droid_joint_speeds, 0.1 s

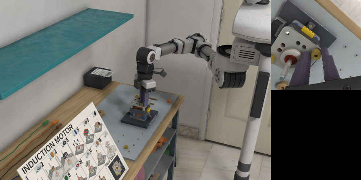R joints 60 90 -83 132 95 -95 -157, 591 41 941, 0 1 -100, -77 64 1, 21. Torso joints 646. Base. Camera 102 1380 1733, 33 -83 -46, -93 -38 2

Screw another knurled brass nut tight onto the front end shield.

[-0.07, 0.04, -0.02, -0.04, 0.00, -0.05, -0.07, 0.92, -0.002, 0.000, 0.000, 0.00]
